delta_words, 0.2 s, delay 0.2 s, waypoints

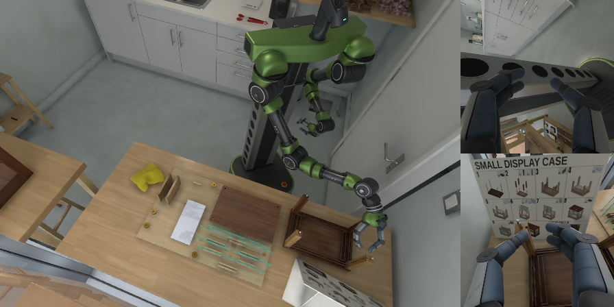R 607 981 221, -32 52 -79, -93 -2 36, 27, tips 0 -23 145, 12 22 147, -12 22 146. L 555 1227 1056, -48 50 72, 45 84 -28, 41, tips 0 30 146, 12 -29 146, -12 -29 147. Base. Camera 2038, 5 83 55, 100 -6 0

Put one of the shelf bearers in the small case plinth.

R left 160 up 10 near 20 tipaway 15 cw 11 tipleft 6 close 5t500502500i500498501m500498501 L left 1 close 1t500500500i500500500m500500500 B500500500
